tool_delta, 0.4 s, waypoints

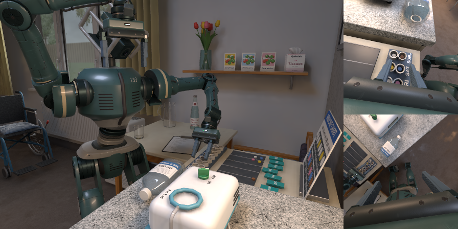R -139 2 693, 0 100 0, -83 0 -56, 110. L 117 376 865, -34 71 -61, -86 3 51, 46. Base. Camera 1287, 0 23 97, 100 0 0

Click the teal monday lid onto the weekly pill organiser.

R500500500 L474502476500503500500
